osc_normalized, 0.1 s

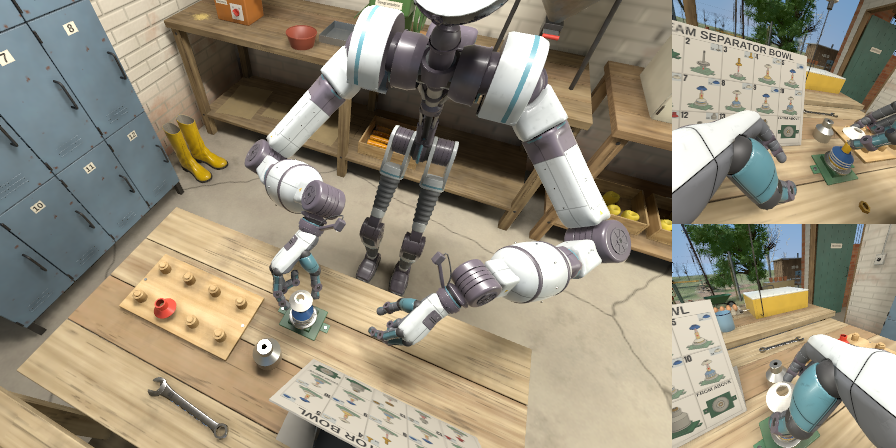R 721 -120 133, 42 40 -82, 72 -69 3, 35, tips 21 19 153, 21 94 155, 9 55 83. L 679 81 93, -1 -70 -71, -100 1 0, 19, tips 21 -30 153, 22 -85 155, 9 -54 93. Base. Camera 1013 90 899, -56 -23 -79, -40 92 2

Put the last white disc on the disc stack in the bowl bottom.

[-0.001, -0.001, -0.049, 0.000, 0.000, 0.000, 0.67, 0.000, 0.000, 0.000, 0.000, 0.000, 0.000, 0.000, 0.000, 0.000, 0.000, 0.000, 0.000, 0.000, 0.000, 0.000, 0.68, 0.000, 0.000, 0.000, 0.000, 0.000, 0.000, 0.000, 0.000, 0.000, 0.000, 0.000, 0.000]
